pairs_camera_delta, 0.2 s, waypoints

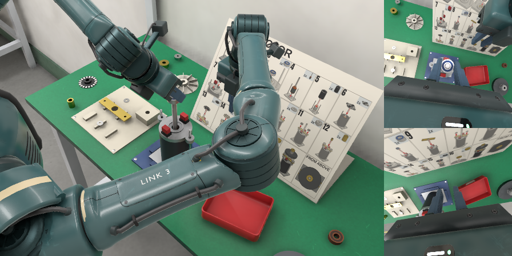R 109 -40 873, -1 69 72, 71 51 -49, 26. L -40 -77 824, 41 27 87, 72 50 -49, 29. Base. Camera 1587, 0 -69 -73

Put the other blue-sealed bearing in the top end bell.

L: position x=+1 y=+10 z=+10 grip=-10 | base forward=+0 left=+0 turn_left=+0.0
